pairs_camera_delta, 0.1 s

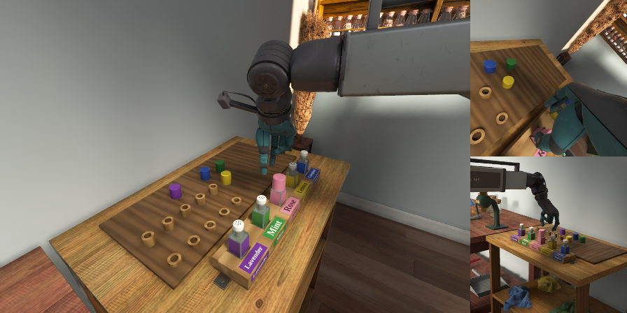R 74 19 508, -2 95 31, 32 -29 90, 50, tips 15 15 122, 24 80 123, 6 80 123, -9 31 78, -18 32 69. Camera 367, -2 -89 -46

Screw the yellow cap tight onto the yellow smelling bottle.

position x=-28 y=-3 z=+27 rotation rx=-0.5 ry=-16.3 rz=-7.6 grip=+1 thumb thumb_x=+0 thumb_y=+0 thumb_z=+0 index index_x=+1 index_y=+0 index_z=-1 middle middle_x=+0 middle_y=+0 middle_z=+0 ring ring_x=+0 ring_y=+0 ring_z=+0 little little_x=+0 little_y=+0 little_z=+2
